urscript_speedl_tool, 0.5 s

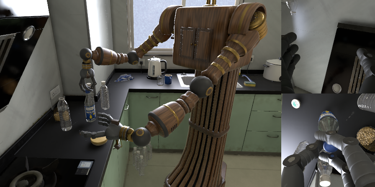R -351 478 1206, -4 100 -2, -93 -5 -37, 24, tips 0 -16 145, 23 -13 139, 0 26 148, -23 -13 139. L -216 469 742, -93 0 38, -38 -1 -93, 111, tips 0 65 145, 23 -64 146, 0 -64 147, -23 -63 147. Camera 714, 0 39 92, 100 1 0

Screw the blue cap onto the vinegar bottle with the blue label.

speedl(in_tool([0.000, -0.001, 0.000, 0.00, 0.00, 0.00]), a=5) # right
rq_move(181) # right
set_thumb([0.000, -0.048, 0.012]) # right
set_index([0.000, 0.027, 0.005]) # right
set_middle([0.000, 0.060, 0.014]) # right
set_ring([0.000, 0.028, 0.005]) # right
speedl(in_tool([0.000, -0.001, -0.001, 0.00, 0.00, 0.00]), a=5) # left
rq_move(29) # left
set_thumb([0.000, 0.000, 0.000]) # left
set_index([0.000, 0.000, 0.000]) # left
set_middle([0.000, 0.000, 0.000]) # left
set_ring([0.000, 0.000, 0.000]) # left
